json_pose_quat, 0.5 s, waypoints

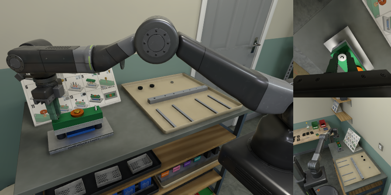R 512 614 127, 0 -1 -100, 87 -49 0, 21. Base. Camera -113 575 499, 77 -42 -48, -46 -89 3
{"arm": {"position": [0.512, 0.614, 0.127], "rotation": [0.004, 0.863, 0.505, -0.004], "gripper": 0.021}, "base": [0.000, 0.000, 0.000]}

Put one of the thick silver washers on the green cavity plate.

{"arm": {"position": [0.512, 0.615, 0.118], "gripper": 0.036}}
